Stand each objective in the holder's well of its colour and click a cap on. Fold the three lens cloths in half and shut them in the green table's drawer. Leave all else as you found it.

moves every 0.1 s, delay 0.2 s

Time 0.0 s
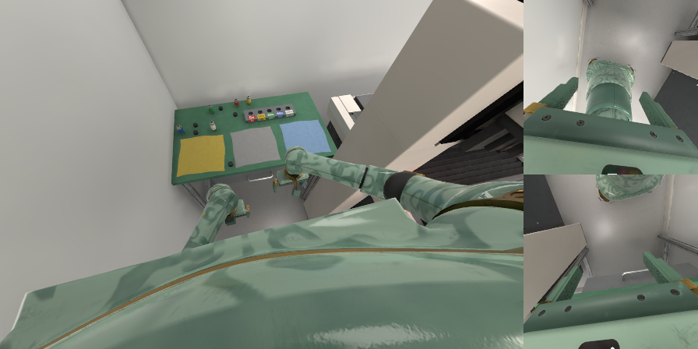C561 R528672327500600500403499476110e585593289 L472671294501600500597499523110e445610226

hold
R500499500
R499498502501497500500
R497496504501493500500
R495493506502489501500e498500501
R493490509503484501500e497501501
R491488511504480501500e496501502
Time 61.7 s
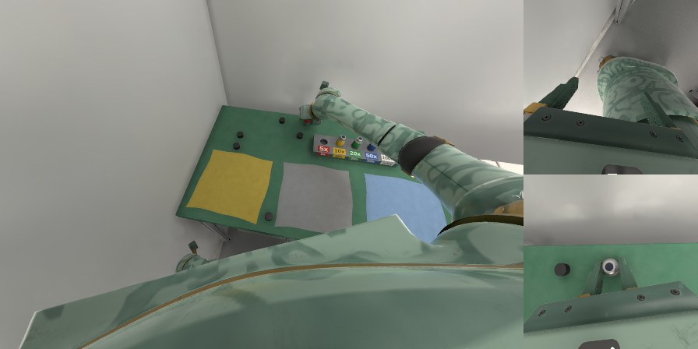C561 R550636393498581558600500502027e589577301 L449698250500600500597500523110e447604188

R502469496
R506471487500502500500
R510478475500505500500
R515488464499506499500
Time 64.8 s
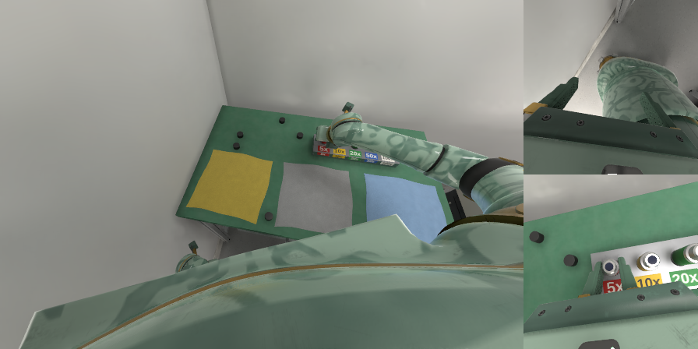C561 R562633362509582557599500485027e612574285 L449698250500600500597500523110e447604188

hold
R500500500
hold
hold
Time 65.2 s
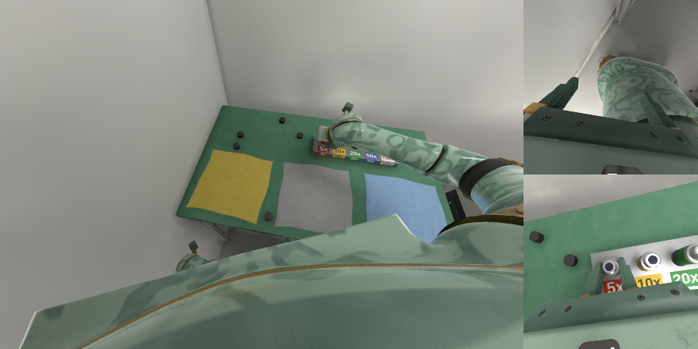C561 R562633362508582557599500485027e612574285 L449698250500600500597500523110e447604188

hold
R500500499500500500519
hold
hold
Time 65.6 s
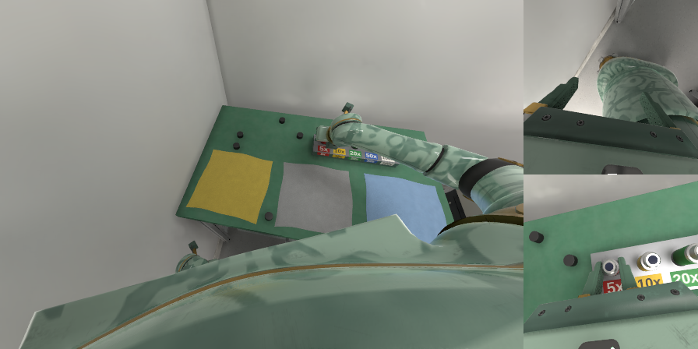C561 R562633362509582557599500485027e612574285 L449698250500600500597500523110e447604188

hold
R500499500
R500495500
R500489500
R500479500
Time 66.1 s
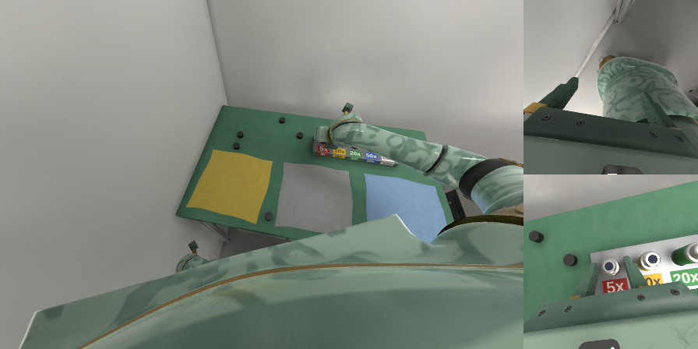C561 R562633362509582557599500485046e612574285 L449698250500600500597500523110e447604188

R499470501
R492470504499502500500
R483477509499504500500
R472489515500507500500
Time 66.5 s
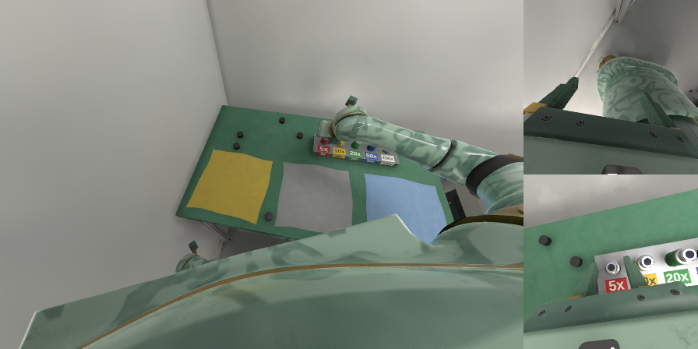C561 R562625362509582557599500485046e613571285 L449698250500600500597500523110e447604188

R464499520500509500500
R462507521500510500500
R465511519500509499500
R475518513500506499500
